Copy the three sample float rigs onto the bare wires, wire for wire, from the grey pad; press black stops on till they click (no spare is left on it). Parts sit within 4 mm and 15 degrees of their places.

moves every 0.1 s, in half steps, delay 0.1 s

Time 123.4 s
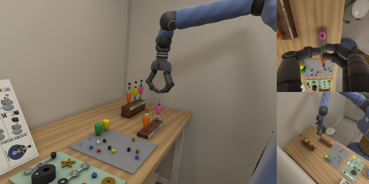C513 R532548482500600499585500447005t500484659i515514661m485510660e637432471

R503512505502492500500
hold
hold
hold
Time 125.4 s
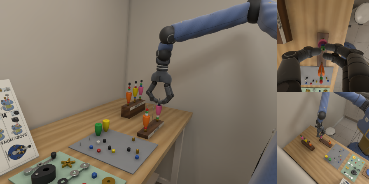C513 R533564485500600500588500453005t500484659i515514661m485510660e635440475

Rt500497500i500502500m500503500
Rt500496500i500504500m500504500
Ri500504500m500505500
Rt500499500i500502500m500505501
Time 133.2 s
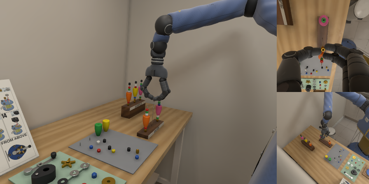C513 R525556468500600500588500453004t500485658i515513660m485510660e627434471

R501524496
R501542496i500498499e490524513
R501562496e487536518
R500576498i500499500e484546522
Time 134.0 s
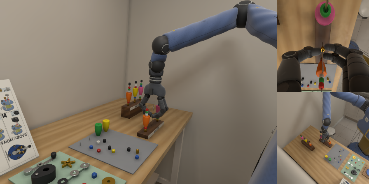C513 R525579468501600500588499453005t500484659i515513660m485510660e622447477

R501504496
hold
hold
Rt500501500
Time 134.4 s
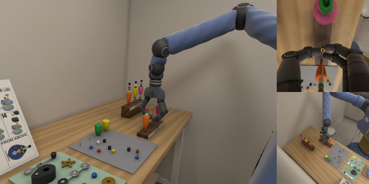C513 R525581468500600500588500453005t500484659i515513660m485510660e622448478

Rt500501500
Rt500498500i500502500m500502500
Rt500497500i500503500m500503500
Rt500496500i500505500m500505500
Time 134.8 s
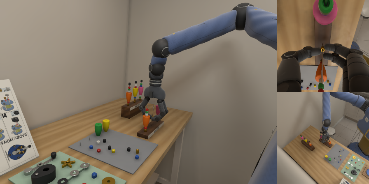C513 R525581468500600500588500453007t500483659i515513660m485511660e622448478

hold
Rt500499500m500504500
Rm500503500
R498488498t500501500
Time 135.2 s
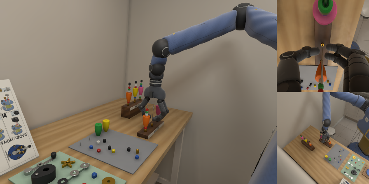C513 R525581468500600500588500453014t500480659i515518660m485516660e622448478

R498468498
R499446496
R501428496
R500412498e518452478
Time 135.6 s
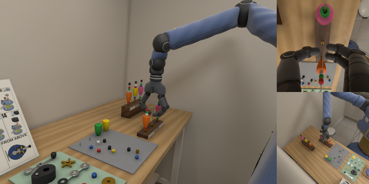C513 R525574468500600500588500453014t500481659i515518660m485518660e624445477

R498400498e516446474
R491408478e506454475
R484436447e489468480
R477468417500496498500e470480483
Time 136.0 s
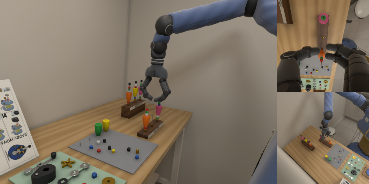C513 R524554465499600500588501453014t500481659i515518660m485518660e627434471

R469494402500488500500e457490487
R470514398500482500500
R472522398498478500500
R472530398498474500500
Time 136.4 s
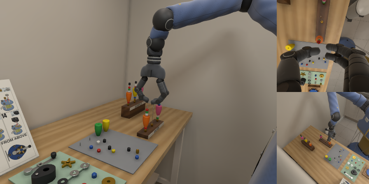C513 R518554445500600501592501462014t500481659i515518660m485518660e619430467

R471536402498474500500e433510489
R473542405498474500500
R476550409500474500500
R477564417500474502500
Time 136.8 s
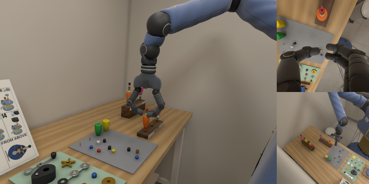C513 R512563424501600501598500481014t500481659i515518660m485518660e603432465

R479574428498474502500
R485580443498474500500e435548500
R490580460500474500500e445546501
R496566477500478502500e463542504
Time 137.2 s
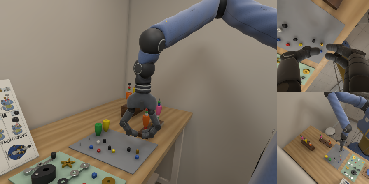C513 R507580410501600500600499500014t500481659i515518660m485518660e587440463

R500546488500482502500
R501526496500490502500
R500510498500496500500
hold
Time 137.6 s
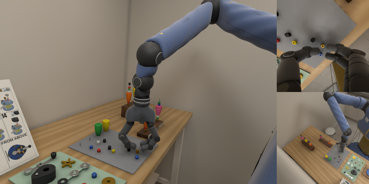C513 R507590408500600500599500512014t500481659i515518660m485518660e581447463

hold
R498506498
R498516498
R498522498
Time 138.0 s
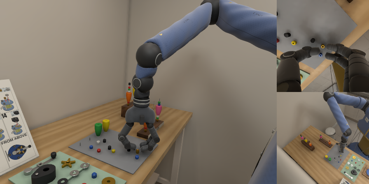C513 R507591408500600500599500512014t500481659i515518660m485518660e580447464

R500522498
R500516498
R500508498
R498502498
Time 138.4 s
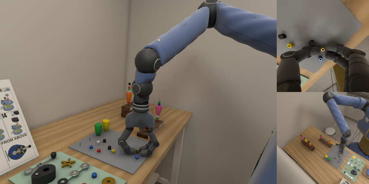C513 R507595409501600500599499512014t500481659i515518660m485518660e578451464

hold
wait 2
Rt500505500i500495500m500495500
hold
Rt500505500i500495500m500495500
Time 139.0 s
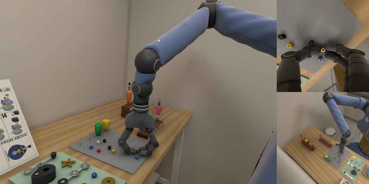C513 R507595409500600500599500512009t500483659i515516660m485515660e578451464

Rt500504500i500495500m500495500
Rt500498499i500500499m500495500
Rt500498499i500500499m500495500
Rt500501499i500498499m500501500
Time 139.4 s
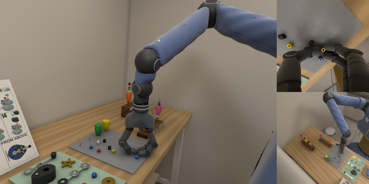C513 R507595409500600500599500512004t500485659i515514661m485509660e578451464

Rm500502500
R501494496
R501486496
R500470498
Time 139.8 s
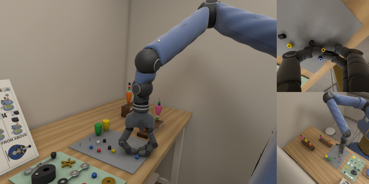C513 R507595408500600500599500512004t500485659i515513661m485510660e578451464

R500452500
R502436511500504500500e537458498
R508420526500510500500e553450500
R512414540500516500500e566452504
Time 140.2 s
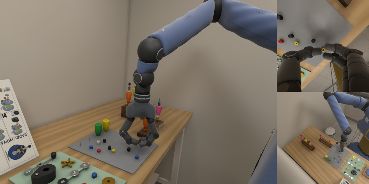C513 R507584410500600500600500510004t500485659i515513661m485511660e583445464

R516420555500520500500e571460509
R518428564500522498500e571468509
R519434572500522498500e571474511
R520442576500522498500e569478511
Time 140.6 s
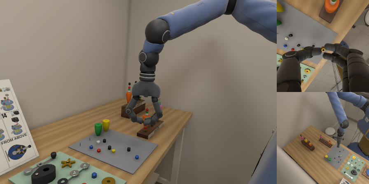C513 R511567423500600500600500494004t500485659i515513661m485511660e598435465

R522446580500522498500e567482511
R525452583500522498500e564488508
R525456585500522500500e560490507
R525460587502522500500
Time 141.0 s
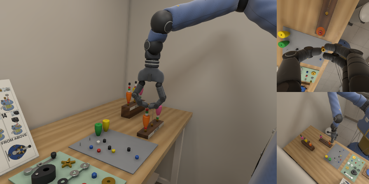C513 R517556442500600499598500478004t500485659i515513661m485511660e614430467

R524464589502522498500
R525474585502522498500
R522480576502522498500
R517492557502520498500
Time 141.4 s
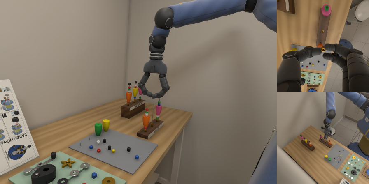C513 R523549461500600499592500462004t500485659i515513661m485511660e625430468

R509506532502516500500
R502512511502510500500
hold
hold
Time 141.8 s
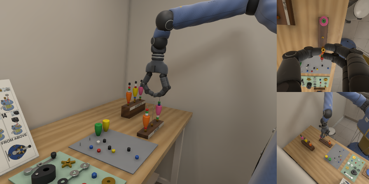C513 R524551468500600500588500452004t500485659i515513661m485511660e629432470

hold
hold
R498516498e493508503
R498534498
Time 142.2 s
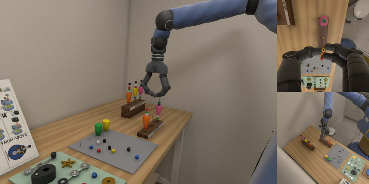C513 R524551468500600500588500453004t500485659i515513661m485511660e629432470

R500534498
R500524498
R501518496
R501524496
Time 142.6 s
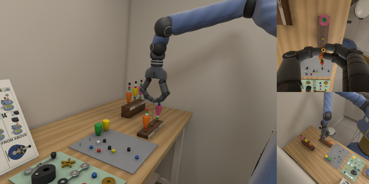C513 R524558468500600500588500453004t500485659i515513661m485511660e627435472

R500542498
R500562498
R499574496e483542520
R499576496e483544520
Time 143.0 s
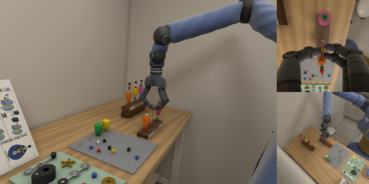C513 R524569468500600500588500452004t500485659i515513661m485511660e625441475

R501560496e487538516
R501538496
R501516496
hold
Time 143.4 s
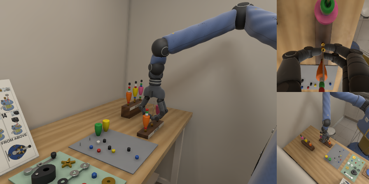C513 R524581468500600500588500453004t500485659i515513661m485511660e622448478

hold
Rt500501500
Ri500499500
Rt500499500i500501500m500501500
Rt500498500i500502500m500503500
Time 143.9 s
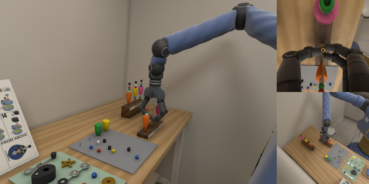C513 R524582468500600500588500453004t500485659i515513661m485511660e622448478

Rt500496500i500504500m500504500
Rt500496500i500505500m500505500
Rm500505500
Rt500499499i500502499
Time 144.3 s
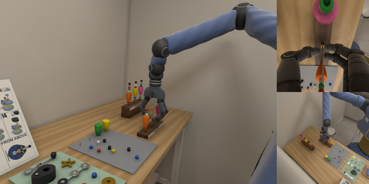C513 R524582468500600500588500453011t500481659i515517661m485514660e622448478

R498494498i500500499
R498478498
R498460498
R501440496
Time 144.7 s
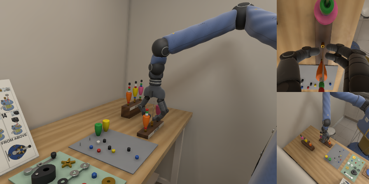C513 R524580468500600500588500452015t500480658i515518660m485518660e622447477

R501424496
R498408498e516450476
R495402495
R475418478
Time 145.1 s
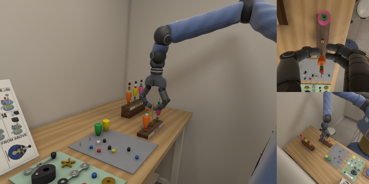C513 R524564468499600500588501453015t500480658i515518660m485518660e626439474

R454444458
R432476443500508498500
R421500435500516498500e417502485
R422514431500522500500e415512489
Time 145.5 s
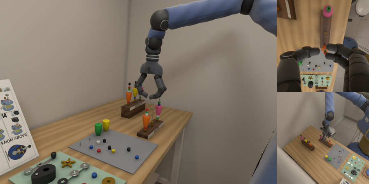C513 R515552461500600500587500450015t500480658i515518660m485518660e619432469

R424518431500526500500e416520491
R424522433500528500500e416528491
R424524433500528502500e415532487
R424528433500528502500e417534485
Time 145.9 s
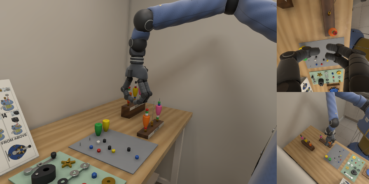C513 R498556447501600500576500435015t500480658i515518660m485518660e599435465

R424530433500528502500e416536483
R425534434500528500500
R427538434500528500500
R429544436502528502500
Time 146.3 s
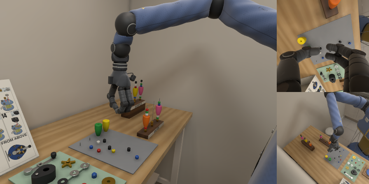C513 R482563433501600500560499420015t500480658i515518660m485518660e580442461

R431546438502526502500
R434552441500526502500e423550472
R440560446500528502500
R452564458502528502500
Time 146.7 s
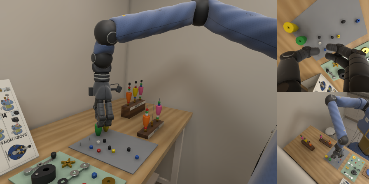C513 R466574420501600500542499409015t500480658i515518660m485518660e562452455

R466562470502526502500
R482550483500522502500
R495534491500516502500
R500516498
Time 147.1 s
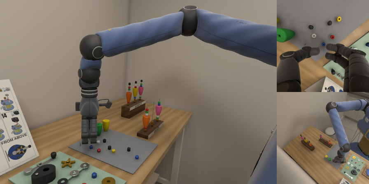C513 R458587413501600500524500403015t500480658i515518660m485518660e552464452

hold
hold
hold
R501508496
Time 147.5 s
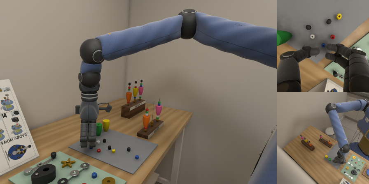C513 R458589413500600500521500402015t500480658i515518660m485518660e552466453

R503516496
R503522496
R500520498
R500516498
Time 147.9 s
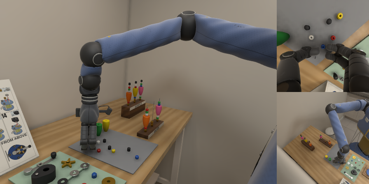C513 R458593413500600500521500402015t500480658i515518660m485518660e552468453

R500510498
hold
hold
Rt500504500i500496500m500496500
